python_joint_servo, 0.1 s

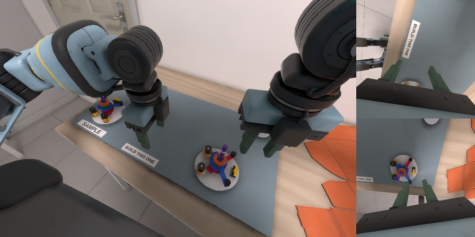R joints 138 24 -84 112 -73 96 78, 415 -57 165, 0 0 -100, 20 -98 0, 36. L joints 121 46 -75 126 97 -102 -9, 409 179 107, 0 0 -100, 100 0 0, 70. Torso joints 315. Base. Head 22 47. Camera 216 30 415, 63 26 -73, 38 -93 0
right.servo_j([2.411, 0.423, -1.468, 1.952, -1.266, 1.673, 1.359])
right.gripper.move(0.036)
left.servo_j([2.112, 0.800, -1.302, 2.201, 1.697, -1.779, -0.163])
left.gripper.move(0.070)
torso.move(0.315)
base.move(0.000, 0.000, 0.000)
head.move(0.386, 0.821)

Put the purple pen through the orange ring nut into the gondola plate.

right.servo_j([2.370, 0.575, -1.476, 2.076, -1.299, 1.667, 1.325])
right.gripper.move(0.070)
head.move(0.383, 0.821)
